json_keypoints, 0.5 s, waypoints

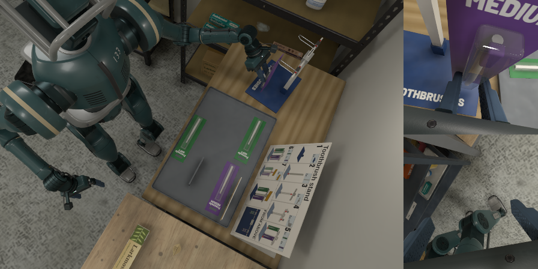R 165 -310 756, 26 19 -94, -45 -84 -30, 110. L 462 518 985, 65 1 -76, 1 -100 0, 25. Base. Camera 596 -206 2002, -16 31 -94, 78 62 7
{"right": {"points": [133.0, -333.2, 869.2, 194.0, -255.4, 775.2, 135.4, -364.7, 736.5]}, "left": {"points": [383.5, 517.3, 1075.3, 462.3, 495.9, 984.5, 461.8, 540.9, 984.7]}, "base": [0.0, 0.0, 0.000]}

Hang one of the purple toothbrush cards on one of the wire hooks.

{"right": {"points": [133.2, -333.3, 869.0, 194.2, -255.4, 775.0, 135.6, -364.7, 736.2]}, "left": {"points": [417.9, 516.7, 1069.1, 499.2, 497.0, 980.5, 498.4, 539.7, 980.5]}}
